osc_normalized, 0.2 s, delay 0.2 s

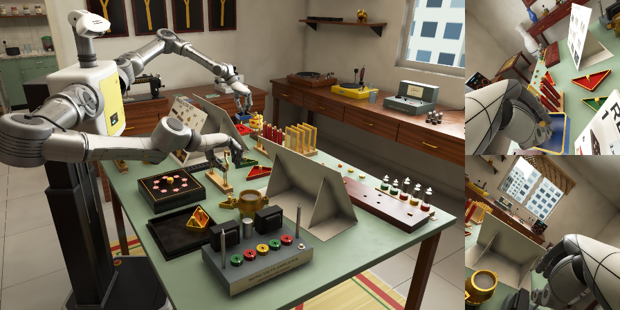R 575 -347 311, 38 18 -91, 82 38 42, 27, tips 15 29 134, 25 72 136, 6 72 135, -11 73 131. L 635 457 244, 5 -2 -100, -85 53 -5, 5, tips 17 -40 134, 25 -58 135, 7 -64 135, -11 -56 131. Base. Camera 602 -1329 784, -1 91 -41, 100 1 -2

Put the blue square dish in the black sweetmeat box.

[0.000, 0.000, 0.000, 0.000, 0.000, 0.000, 0.48, 0.000, 0.000, 0.000, 0.000, 0.000, 0.000, 0.000, 0.000, 0.000, 0.000, 0.000, 0.000, -0.013, -0.234, 0.137, 0.000, 0.003, -0.055, 1.00, 0.000, 0.000, 0.000, 0.000, 0.000, 0.000, 0.000, 0.000, 0.000, 0.000, 0.000, 0.000, 0.000, 0.000, 0.000]
